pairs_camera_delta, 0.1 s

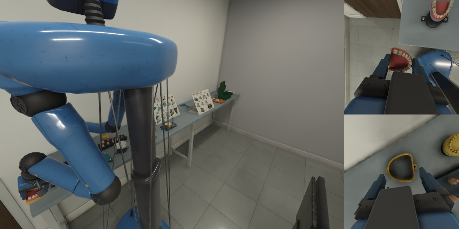R -761 228 1180, -22 67 71, 88 -18 44, 94. L -636 361 643, -42 78 46, 69 -5 72, 62. Base. Camera 1622, 1 -91 -41

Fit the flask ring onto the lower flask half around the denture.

R: position x=-11 y=+7 z=+19 rotation rx=+0.4 ry=+0.6 rz=-0.1 | L: position x=+0 y=+0 z=+0 grip=-5 | base forward=+0 left=+0 turn_left=+0.0
